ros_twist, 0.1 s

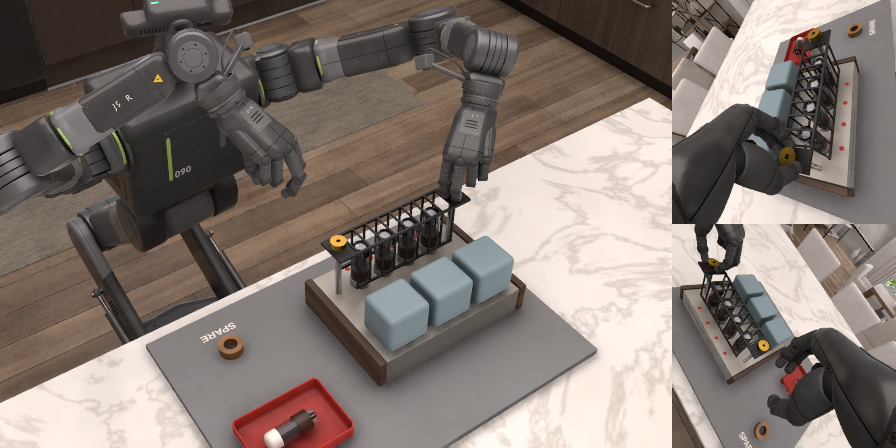R 448 -70 282, 0 0 -100, 91 41 0, 35, tips 14 22 124, 24 72 125, 6 72 126, -10 40 66, -21 39 60. L 552 218 185, 0 0 -100, -51 86 0, 15, tips 20 -32 124, 24 -62 126, 5 -61 125, -10 -40 63, -21 -39 57. Base. Camera 1252 -613 1076, -57 47 -67, 64 77 -1

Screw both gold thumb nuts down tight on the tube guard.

right_twist: {linear: {x: 0.000, y: 0.000, z: 0.000}, angular: {x: 0.00, y: 0.00, z: 0.00}}
right_gripper: {position: 0.035}
right_thumb: {thumb_x: 0.000, thumb_y: 0.000, thumb_z: 0.000}
right_index: {index_x: 0.000, index_y: 0.000, index_z: 0.000}
right_middle: {middle_x: 0.000, middle_y: 0.000, middle_z: 0.000}
right_ring: {ring_x: 0.000, ring_y: 0.000, ring_z: 0.000}
right_little: {little_x: 0.000, little_y: 0.000, little_z: 0.000}
left_twist: {linear: {x: 0.004, y: 0.000, z: 0.002}, angular: {x: -0.03, y: -0.02, z: -1.35}}
left_gripper: {position: 0.000}
left_thumb: {thumb_x: -0.017, thumb_y: 0.019, thumb_z: 0.013}
left_index: {index_x: 0.000, index_y: 0.000, index_z: 0.000}
left_middle: {middle_x: 0.006, middle_y: -0.014, middle_z: 0.007}
left_ring: {ring_x: 0.000, ring_y: 0.000, ring_z: 0.000}
left_little: {little_x: -0.003, little_y: -0.002, little_z: -0.011}
cmd_vel: {linear: {x: 0.000, y: 0.000}, angular: {z: 0.00}}
